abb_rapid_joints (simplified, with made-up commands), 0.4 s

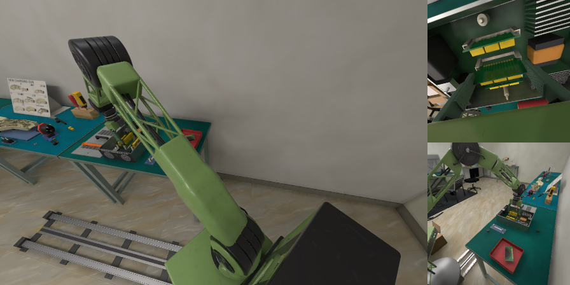R joints -10 47 83 -7 60 153, 932 131 86, -14 -12 -98, 65 -76 0, 99. Torso joints 566. Camera 4 142 693, 57 -47 -67, -63 -78 0
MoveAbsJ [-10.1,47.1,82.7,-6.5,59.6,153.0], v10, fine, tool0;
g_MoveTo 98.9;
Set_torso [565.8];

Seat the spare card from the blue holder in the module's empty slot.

MoveAbsJ [-10.0,47.3,82.6,-6.1,59.6,152.6], v10, fine, tool0;
g_MoveTo 104.0;
